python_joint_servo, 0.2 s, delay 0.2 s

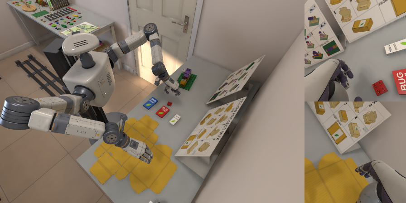R joints 0 137 -12 124 102 -24 38, 463 -377 130, 0 0 -100, 100 0 0, 96, tips 15 -12 123, 21 106 124, 4 106 125, -13 107 122, -28 104 102. L joints 113 36 -113 114 66 -64 81, 555 102 68, 0 1 -100, -100 8 0, 28, tips 16 -17 106, 16 -77 108, 7 -43 75, -10 -40 66, -21 -39 59. Torso joints 499. Base. Camera 614 -660 930, -16 61 -78, 97 24 -2
right.servo_j([0.002, 2.391, -0.218, 2.169, 1.788, -0.425, 0.658])
right.gripper.move(0.096)
right.move_thumb(0.015, -0.012, 0.123)
right.move_index(0.021, 0.106, 0.124)
right.move_middle(0.004, 0.106, 0.125)
right.move_ring(-0.013, 0.107, 0.122)
right.move_little(-0.028, 0.104, 0.102)
left.servo_j([1.975, 0.634, -1.980, 1.981, 1.148, -1.122, 1.411])
left.gripper.move(0.028)
left.move_thumb(0.016, -0.017, 0.106)
left.move_index(0.016, -0.077, 0.108)
left.move_middle(0.007, -0.043, 0.075)
left.move_ring(-0.010, -0.040, 0.066)
left.move_little(-0.021, -0.039, 0.059)
torso.move(0.499)
base.move(0.000, 0.000, 0.000)

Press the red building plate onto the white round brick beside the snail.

right.servo_j([0.003, 2.390, -0.218, 2.170, 1.788, -0.425, 0.657])
left.servo_j([1.874, 0.542, -2.023, 1.968, 1.008, -1.065, 1.512])
